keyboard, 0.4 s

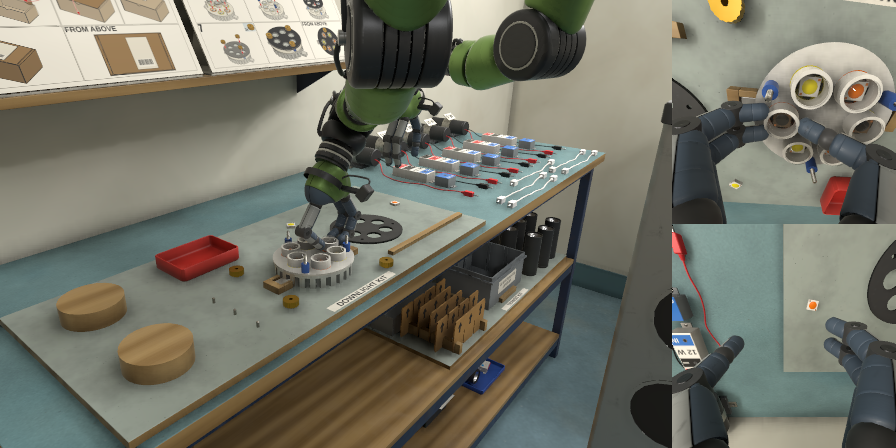R 158 308 1177, 0 100 0, -58 0 -82, 84, tips 0 -51 145, 12 50 147, -12 50 147. L -13 383 834, 0 100 0, -65 0 -76, 25, tips 0 21 128, 12 -22 130, -12 -21 130. Base. Camera 425, 0 38 93, 100 0 0

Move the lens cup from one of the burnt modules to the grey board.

L> r7 x15
